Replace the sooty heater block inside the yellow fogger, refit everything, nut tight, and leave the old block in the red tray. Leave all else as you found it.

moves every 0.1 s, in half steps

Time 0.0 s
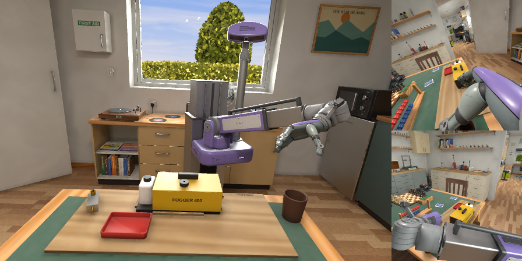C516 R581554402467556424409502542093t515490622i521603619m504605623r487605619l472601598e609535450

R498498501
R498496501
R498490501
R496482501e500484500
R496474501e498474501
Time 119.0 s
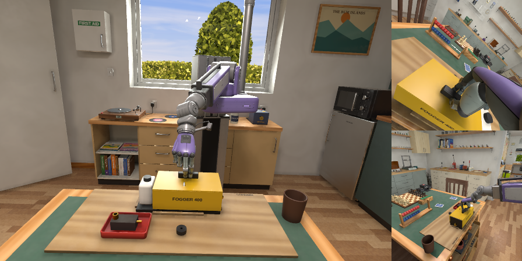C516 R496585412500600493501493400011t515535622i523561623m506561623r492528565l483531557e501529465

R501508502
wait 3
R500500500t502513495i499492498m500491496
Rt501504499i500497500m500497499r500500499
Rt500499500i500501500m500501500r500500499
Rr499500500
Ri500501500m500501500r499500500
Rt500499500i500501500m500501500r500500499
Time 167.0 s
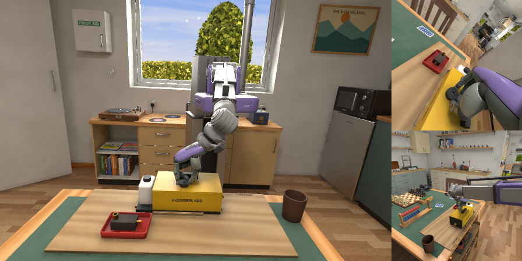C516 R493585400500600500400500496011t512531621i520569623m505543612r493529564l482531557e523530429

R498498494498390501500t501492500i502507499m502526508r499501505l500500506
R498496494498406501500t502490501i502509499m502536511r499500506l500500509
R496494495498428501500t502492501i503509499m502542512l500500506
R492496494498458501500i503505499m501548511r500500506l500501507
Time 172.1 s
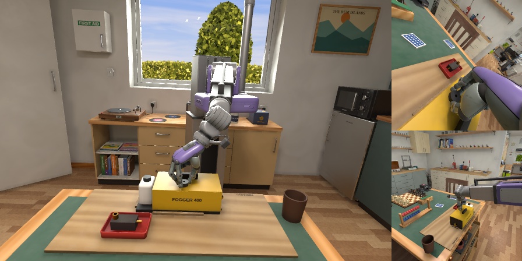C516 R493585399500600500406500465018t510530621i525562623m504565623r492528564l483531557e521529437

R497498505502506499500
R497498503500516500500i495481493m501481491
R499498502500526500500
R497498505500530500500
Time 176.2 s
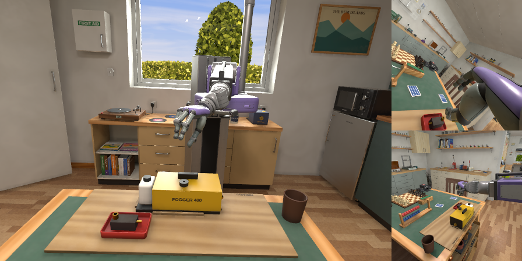C516 R492548395466582454452443433050t515515622i524580623m506580623r492532578l482532570e523518463

hold
R498500501
hold
hold
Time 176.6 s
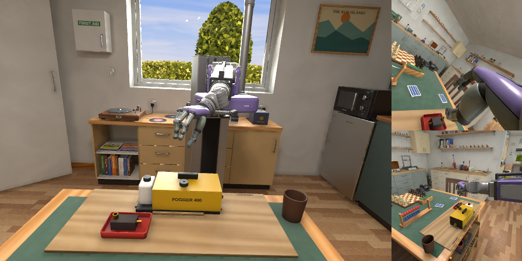C516 R492548395466582454452443433050t515515622i524580623m506580623r492532578l482532570e523518463

R498498501
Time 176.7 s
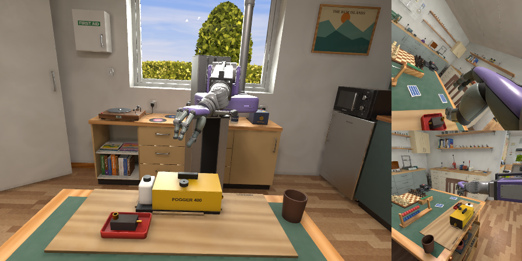C516 R492548395466582454452443433050t515515622i524580623m506580623r492532578l482532570e523518463

hold
hold
hold
hold
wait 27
done
